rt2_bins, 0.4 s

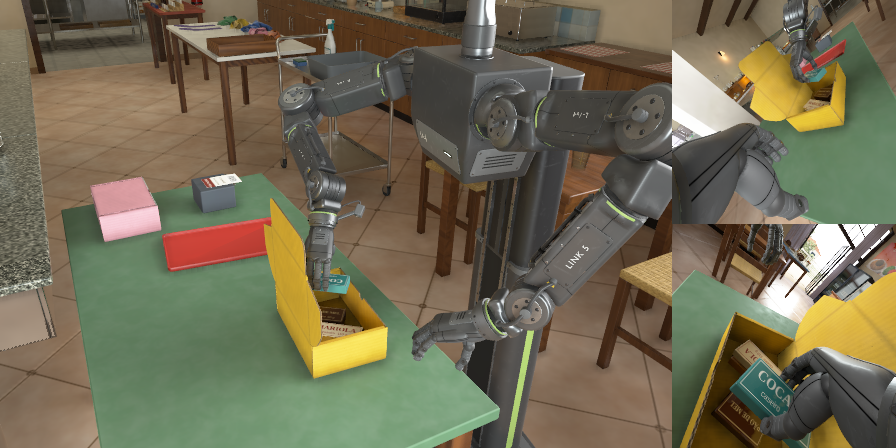R 383 31 117, 1 0 -100, 43 90 0, 41, tips 13 9 105, 18 63 106, 3 63 105, -11 62 103, -23 59 92. L 276 369 153, 13 -11 -99, -75 64 -17, 52, tips 13 -7 105, 18 -72 105, 3 -72 105, -10 -73 102, -23 -75 92. Base. Camera 665 1037 796, -26 -85 -46, -96 29 0

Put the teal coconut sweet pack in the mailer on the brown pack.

0 128 128 104 128 128 128 172 128 128 128 128 128 128 128 128 128 128 128 128 128 128 128 128 128 128 128 128 128 89 128 128 128 128 128 128 128 128 128 128 128 128 128 128 128 128 128 128
